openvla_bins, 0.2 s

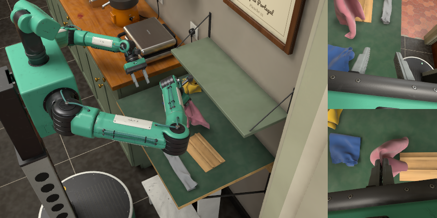R 108 -28 1825, 39 38 83, 66 52 -55, 3. L -110 -133 1911, 38 92 -8, -89 35 -28, 50. Base. Camera 1504, -5 -69 -72

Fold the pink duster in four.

111 118 108 119 113 122 0 130 129 126 117 133 124 115 128 128 128
